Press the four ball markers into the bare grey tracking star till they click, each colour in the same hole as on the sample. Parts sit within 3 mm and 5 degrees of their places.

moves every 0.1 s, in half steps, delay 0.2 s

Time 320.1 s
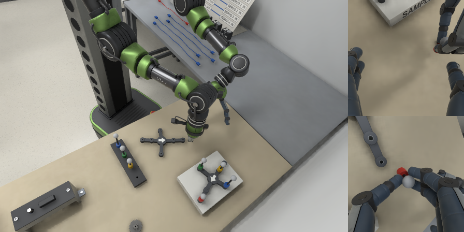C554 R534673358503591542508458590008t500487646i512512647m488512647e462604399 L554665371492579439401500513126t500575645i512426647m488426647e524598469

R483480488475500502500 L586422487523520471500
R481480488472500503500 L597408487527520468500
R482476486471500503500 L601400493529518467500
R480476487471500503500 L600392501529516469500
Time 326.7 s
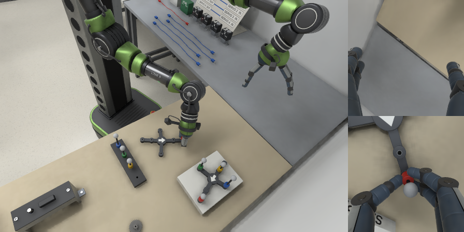C554 R527680352501600510509490599006t500488644i512510646m488510647e454609407 L595621374521595475414530541126t500575645i512426647m488426647e543561448

R497524503t500521489i500483492m500481491
R497526503t500523488i500482491m500479490
R497524503t500524487i500481491
hold
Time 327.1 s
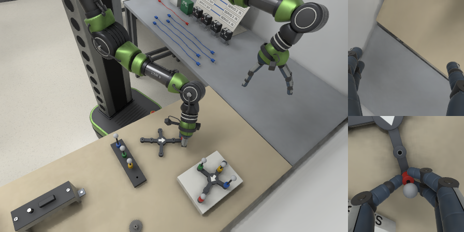C554 R527681351501600509509491599005t500488644i512510646m488510646e455609407 L594621374521595475414530541126t500575645i512426647m488426647e543560448

hold
R498508506
R498496506
R498490504
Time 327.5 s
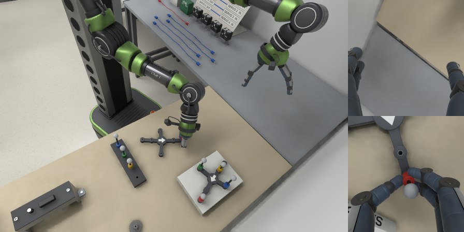C554 R527681351501600510509490599005t500489643i512511645m488510646e455609407 L594621374521595475414530541126t500575645i512426647m488426647e543560447

R498484504
R497484503
Rt500518492i500485494m500483493
Rt500516493i500486494m500484493
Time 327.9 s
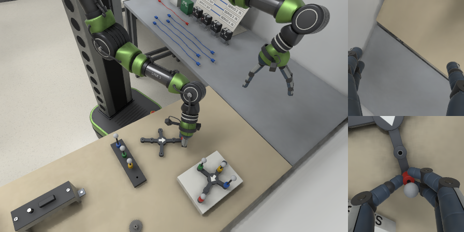C554 R528680351501600510509490599005t500489644i512511646m488510647e454610407 L595621374521595475414530541126t500575645i512426647m488426647e543561448

hold
R499498502i500486494
hold
hold
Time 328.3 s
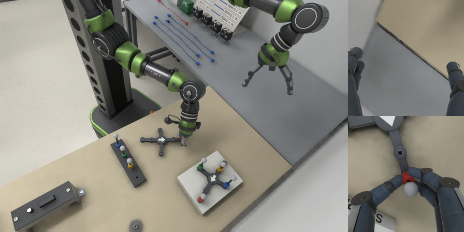C554 R527679352501600510509490599006t500488644i512511646m488510647e454610407 L595621374521595475414530541126t500575645i512426647m488426647e543561448

R499504502
R499510502t500513495i500490496m500488495
R499506502t500504499i500496499m500496499
R499498502t500499500i500501500m500501500
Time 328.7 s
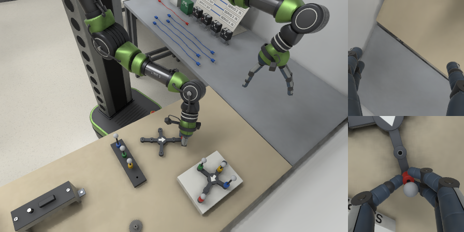C554 R527680352501600510509490599006t500488644i512511646m488510647e454610407 L595621374521595475414530541126t500575645i512426647m488426647e543561448

Rt500498500i500502500m500502500 L497498503
Rt500497500i500503500m500503500
Rt500496500i500504500m500504500
Rt500487500i500513500m500515499
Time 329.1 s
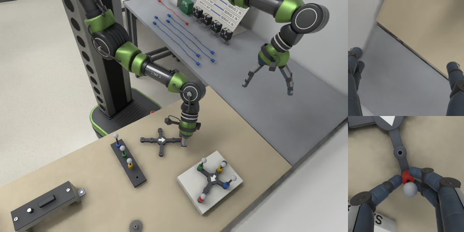C554 R527680352501600510509490599011t500485645i512514646m488513647e454610407 L595621374521595475414530541126t500575645i512426647m488426647e543561448

Rt500487500
R497498501t500491500m500510499
Rm500504500
R497486501
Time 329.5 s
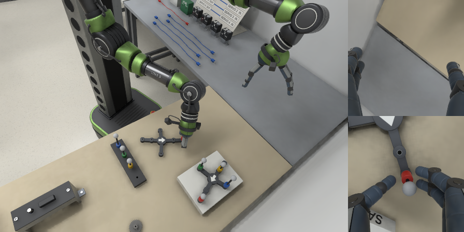C554 R527680352501600510509490599036t500473645i512525647m488526646e454610407 L595621374521595475414530541126t500575645i512426647m488426647e543561448

R499464502
R496434500500502500500
R490406498498506499500t500500501
R470398485497512501500
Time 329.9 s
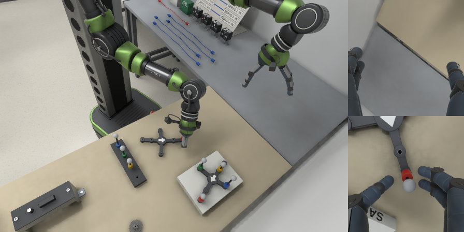C554 R527675352501600510509490599038t500472645i512527647m488527647e454610408 L595621374521595475414530541126t500575645i512426647m488426647e543561448

R438410467497520501500
R411434449497526501500
R392456436497528501500
R384472431497530503500
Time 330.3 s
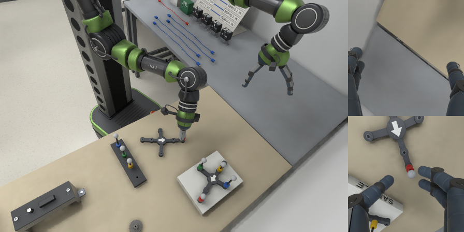C554 R520661347502600508518492598038t500472646i512527647m488527647e450611408 L595621374521595475414530541126t500575645i512426647m488426647e543561448

R380480429497530503500
R378484430497530503500
R378484430497530503500
R381484432497530503500
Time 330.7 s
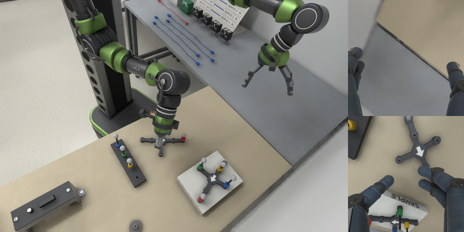C554 R501657335502600506534493594038t500472646i512527647m488527647e442613407 L595621374521595475414530541126t500575645i512426647m488426647e543561448

R391486436497528503500
R406488444497524503500
R423490456497518503500
R445492470497512501500
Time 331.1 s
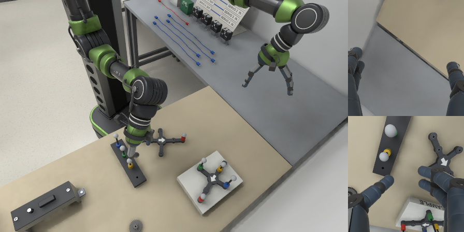C554 R483655324502600504549495587038t500472646i512527647m488527647e438614405 L595621374521595475414530541126t500575645i512426647m488426647e543561448

hold
hold
R496496500
hold
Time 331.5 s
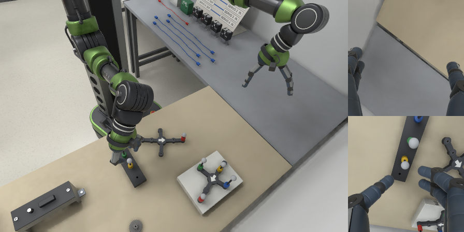C554 R476654320502600504553496585038t500472646i512527647m488527647e436614404 L595621374521595475414530541126t500575645i512426647m488426647e543561448

hold
R499518502
R500542504
R500572504
R500592504
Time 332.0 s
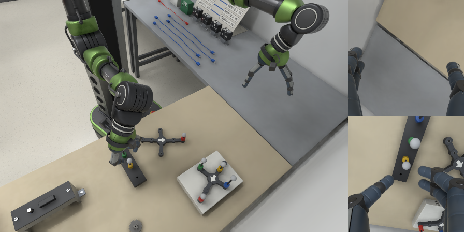C554 R476657320502600503553496585038t500472646i512527647m488527647e436614404 L595621374521595475414530541126t500575645i512426647m488426647e543561448

R498598504
R498594504t500504500i500496500m500496500
R498574504t500505499i500497500m500497500
R498554504t500512496i500491498m500492498
